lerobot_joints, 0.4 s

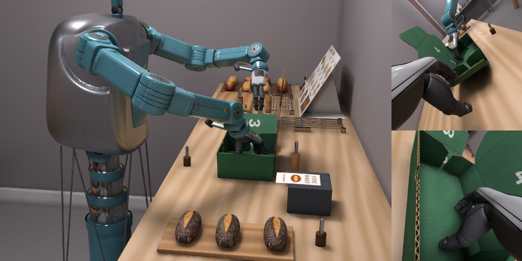R joints 79 45 -97 97 67 -36 12, 516 -145 16, 1 1 -100, 67 74 1, 72, tips 15 0 124, 20 89 125, 4 86 124. L joints 62 45 -49 83 102 -73 -57, 523 195 128, 3 -17 -98, -14 97 -17, 58, tips 15 -10 125, 21 -83 126, 4 -83 125. Torso joints 317. Base. Camera 589 -1724 593, -15 95 -28, 99 15 0
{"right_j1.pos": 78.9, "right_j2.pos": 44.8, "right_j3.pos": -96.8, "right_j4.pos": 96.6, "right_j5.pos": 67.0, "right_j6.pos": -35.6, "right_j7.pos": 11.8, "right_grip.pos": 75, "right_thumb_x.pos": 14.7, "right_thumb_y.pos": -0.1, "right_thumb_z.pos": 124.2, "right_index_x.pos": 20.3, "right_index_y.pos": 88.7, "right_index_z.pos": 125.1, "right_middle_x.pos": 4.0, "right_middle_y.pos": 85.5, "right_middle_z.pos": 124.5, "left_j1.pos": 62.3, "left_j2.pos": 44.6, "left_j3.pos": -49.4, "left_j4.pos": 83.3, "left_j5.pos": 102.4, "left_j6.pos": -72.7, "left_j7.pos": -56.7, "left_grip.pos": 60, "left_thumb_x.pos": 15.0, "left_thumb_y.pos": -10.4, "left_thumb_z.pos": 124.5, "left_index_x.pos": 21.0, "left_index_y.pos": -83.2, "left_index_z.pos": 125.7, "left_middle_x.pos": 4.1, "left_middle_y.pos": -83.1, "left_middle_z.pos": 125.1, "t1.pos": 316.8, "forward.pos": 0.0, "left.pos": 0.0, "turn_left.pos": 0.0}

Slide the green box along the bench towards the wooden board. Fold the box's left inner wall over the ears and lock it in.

{"right_j1.pos": 77.3, "right_j2.pos": 44.6, "right_j3.pos": -97.5, "right_j4.pos": 95.3, "right_j5.pos": 66.7, "right_j6.pos": -34.0, "right_j7.pos": 11.1, "right_grip.pos": 60, "right_thumb_x.pos": 15.7, "right_thumb_y.pos": 7.9, "right_thumb_z.pos": 124.7, "right_index_x.pos": 21.3, "right_index_y.pos": 86.6, "right_index_z.pos": 126.1, "right_middle_x.pos": 4.1, "right_middle_y.pos": 87.2, "right_middle_z.pos": 125.3, "left_j1.pos": 52.2, "left_j2.pos": 43.3, "left_j3.pos": -44.8, "left_j4.pos": 80.0, "left_j5.pos": 109.5, "left_j6.pos": -67.4, "left_j7.pos": -69.0, "left_grip.pos": 61, "left_thumb_x.pos": 15.2, "left_thumb_y.pos": -10.0, "left_thumb_z.pos": 124.6, "left_index_x.pos": 20.9, "left_index_y.pos": -83.4, "left_index_z.pos": 125.7, "left_middle_x.pos": 4.1, "left_middle_y.pos": -83.1, "left_middle_z.pos": 125.2, "t1.pos": 316.0, "forward.pos": 0.0, "left.pos": 0.0, "turn_left.pos": 0.0}
